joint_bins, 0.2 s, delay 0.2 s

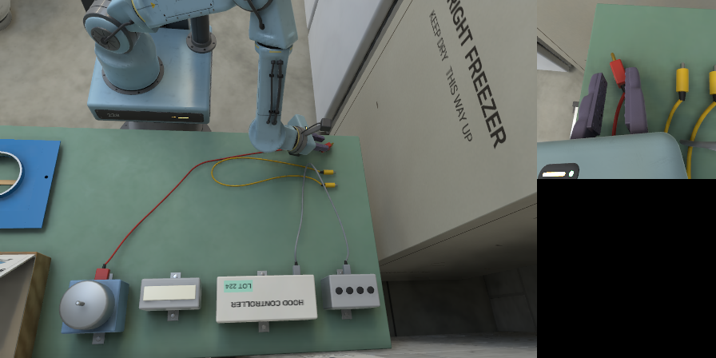R joints -73 50 -25 118 -30 -75 -142, 297 522 839, -11 86 -50, 97 21 15, 21. Torso joints 480. Camera 743 259 1653, -39 12 -91, 3 99 12

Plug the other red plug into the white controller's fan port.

128 128 128 128 128 128 128 75 128
